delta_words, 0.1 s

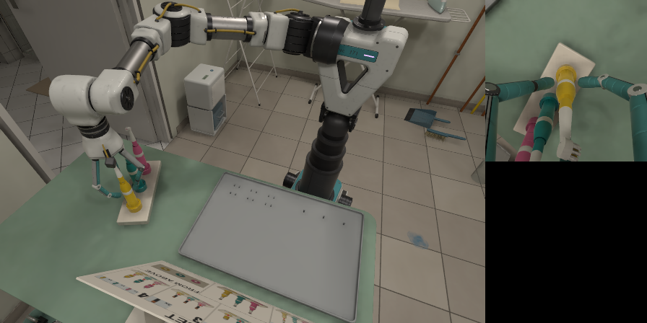R -322 581 459, 1 100 0, -100 1 -5, 38, tips 0 -25 199, 22 13 199, -22 13 199. Base. Camera 704, 1 72 69, 100 -1 0

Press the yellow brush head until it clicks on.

R down 43 tipaway 0t500500500i500500500m500500500 B500500500
